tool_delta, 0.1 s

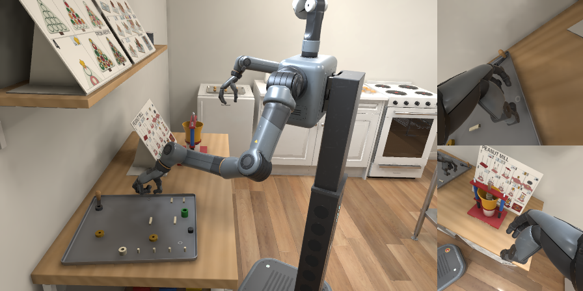R 78 467 1708, 21 94 -27, -98 21 -4, 40, tips 17 18 124, 26 75 125, 6 75 124, -15 75 121. L -267 707 1108, -2 100 1, 98 2 21, 24, tips 17 -18 108, 26 -74 110, 6 -44 75, -13 -40 67. Base. Camera 739, 1 40 92, 100 -3 0

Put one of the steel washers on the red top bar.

R500500500500500500499t500500500i500500500m500500500r500500500 L500500501500500500499t501497500i500503500m500500500r500500500 B500500500
